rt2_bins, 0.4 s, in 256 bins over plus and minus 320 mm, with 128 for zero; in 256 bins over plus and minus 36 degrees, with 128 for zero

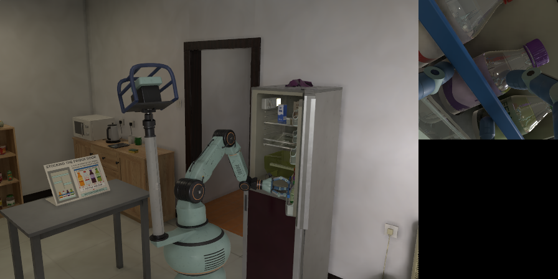R -96 -627 1046, -76 -65 -2, -56 64 52, 65, tips 0 -47 147, 25 14 146, -41 22 147. Base. Camera -1460 849 1761, 81 -55 -21, -56 -83 0

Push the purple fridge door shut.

0 133 133 128 128 128 128 138 128 131 128 128 128 128 130 127 128 128 128 128
